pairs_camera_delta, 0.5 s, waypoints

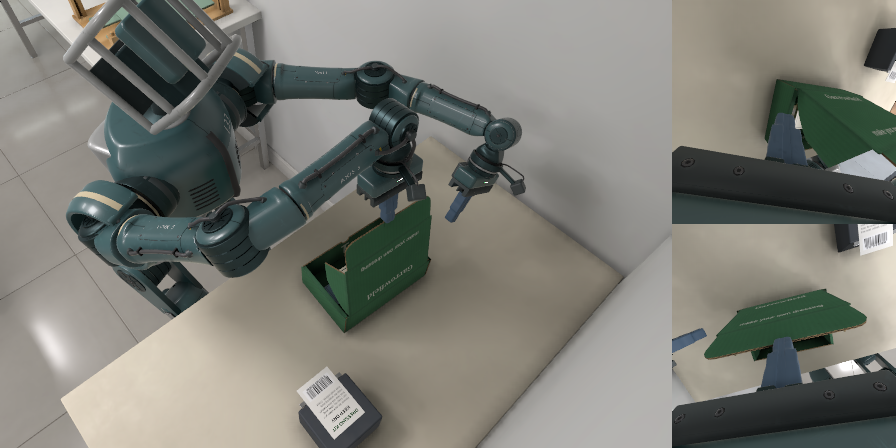R 96 -18 919, 3 66 75, -80 47 -38, 0. L 258 -18 1099, -38 78 50, -67 14 -72, 0. Base. Camera 1046, 3 -57 -82

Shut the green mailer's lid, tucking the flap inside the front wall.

R: position x=-17 y=-4 z=+31 rotation rx=-7.8 ry=+4.0 rz=-3.1 | L: position x=+1 y=+1 z=+0
